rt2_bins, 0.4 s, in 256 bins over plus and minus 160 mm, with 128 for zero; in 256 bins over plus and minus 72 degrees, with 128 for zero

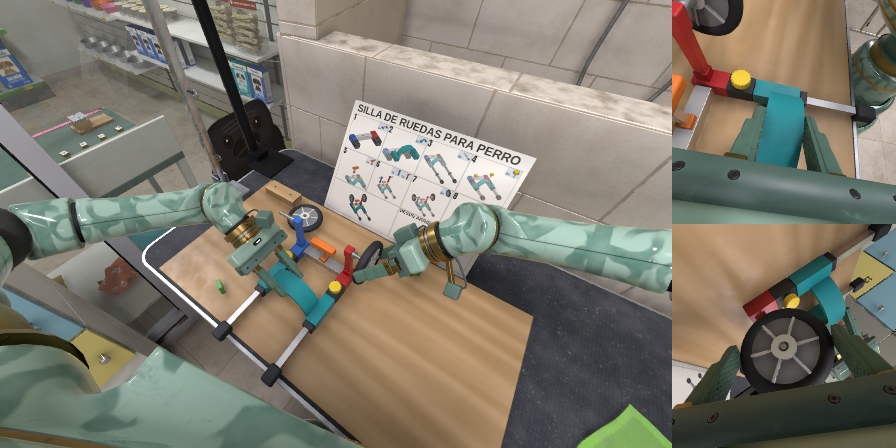R 433 70 122, -16 70 -69, -88 22 42, 98. L 348 219 89, -18 -74 -65, -97 24 0, 39. Base. Head 22 50. Camera 134 29 599, 59 24 -77, 38 -93 0

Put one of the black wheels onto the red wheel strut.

0 130 135 128 128 128 128 51 128 128 128 128 128 128 187 128 128 128 128 128
